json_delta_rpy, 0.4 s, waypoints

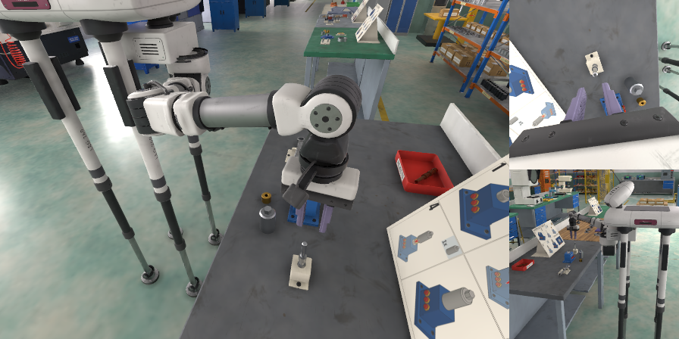R 661 -449 160, 0 2 -100, -99 16 0, 31. Base. Camera 636 -769 520, -19 77 -61, 97 22 -3

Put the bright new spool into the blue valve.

{"arm": {"position": {"x": -9.3, "y": -11.5, "z": -22.5}, "rotation": {"roll": -0.9, "pitch": 0.3, "yaw": 1.0}}, "base": {"forward": 0.0, "left": -0.1, "turn_left": 0.0}}
